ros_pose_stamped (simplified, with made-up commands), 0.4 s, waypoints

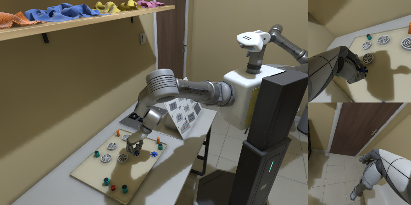R 426 -522 362, 0 0 -100, 100 0 0, 104, tips 9 -10 133, 25 112 135, 7 113 135, -11 113 131. L 213 622 74, 0 1 -100, -14 -99 -1, 12, tips 16 -36 134, 26 -65 135, 6 -64 135, -11 -44 65. Base. Camera -539 856 819, 78 -38 -49, -46 -89 -5
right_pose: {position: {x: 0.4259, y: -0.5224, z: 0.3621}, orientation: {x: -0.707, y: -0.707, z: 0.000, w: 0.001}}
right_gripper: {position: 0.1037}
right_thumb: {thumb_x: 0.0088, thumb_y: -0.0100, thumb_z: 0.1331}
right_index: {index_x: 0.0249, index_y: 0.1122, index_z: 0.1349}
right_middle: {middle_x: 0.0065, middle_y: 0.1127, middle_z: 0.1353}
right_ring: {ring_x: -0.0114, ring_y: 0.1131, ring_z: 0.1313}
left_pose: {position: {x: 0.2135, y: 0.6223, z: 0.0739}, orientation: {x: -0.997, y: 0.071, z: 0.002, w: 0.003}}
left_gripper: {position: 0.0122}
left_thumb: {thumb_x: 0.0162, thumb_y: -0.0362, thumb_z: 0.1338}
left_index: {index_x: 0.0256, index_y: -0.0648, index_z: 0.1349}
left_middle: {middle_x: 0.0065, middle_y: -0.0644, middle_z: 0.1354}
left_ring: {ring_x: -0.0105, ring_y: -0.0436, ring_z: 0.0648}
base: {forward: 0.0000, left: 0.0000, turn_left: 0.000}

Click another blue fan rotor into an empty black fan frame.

right_pose: {position: {x: 0.4270, y: -0.5218, z: 0.3620}, orientation: {x: -0.707, y: -0.707, z: 0.001, w: 0.002}}
left_pose: {position: {x: 0.3114, y: 0.6012, z: 0.0849}, orientation: {x: -0.996, y: 0.088, z: 0.002, w: 0.001}}
left_gripper: {position: 0.0000}
left_thumb: {thumb_x: 0.0169, thumb_y: -0.0459, thumb_z: 0.1310}
left_index: {index_x: 0.0245, index_y: -0.0593, index_z: 0.1332}
left_middle: {middle_x: 0.0063, middle_y: -0.0587, middle_z: 0.1332}
left_ring: {ring_x: -0.0106, ring_y: -0.0452, ring_z: 0.0608}
base: {forward: -0.0001, left: 0.0000, turn_left: 0.000}
